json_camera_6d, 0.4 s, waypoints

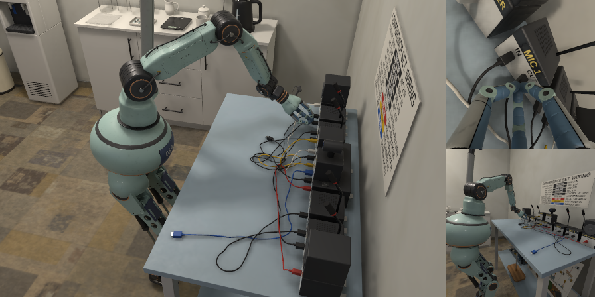R 385 -128 1724, 79 58 21, 8 25 -97, 0, tips 0 -9 146, 3 2 147, -9 0 145. Base. Camera 1027, 0 -78 -62
{"arm": {"position": [0.385, -0.128, 1.724], "rotation": [0.609, -0.778, -0.154, 0.076, 0.251, -0.965], "gripper": 0.000, "thumb": [0.000, -0.009, 0.146], "index": [0.003, 0.002, 0.147], "middle": [-0.009, 0.000, 0.145]}, "base": [0.000, 0.000, 0.000]}

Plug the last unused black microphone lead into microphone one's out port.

{"arm": {"position": [0.388, -0.128, 1.725], "rotation": [0.601, -0.783, -0.161, 0.069, 0.251, -0.966], "gripper": 0.008, "thumb": [0.000, 0.005, 0.138], "index": [-0.015, -0.009, 0.132], "middle": [0.012, -0.006, 0.133]}, "base": [0.001, 0.000, -0.001]}
